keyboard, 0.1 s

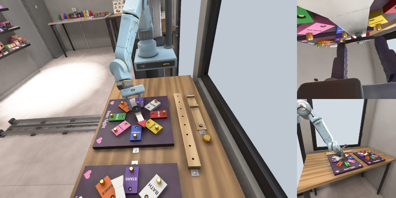R -117 405 459, 21 68 -70, 96 -1 28, 40. Base. Camera 471, -6 62 78, 99 10 0

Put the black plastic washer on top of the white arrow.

> f2 x2
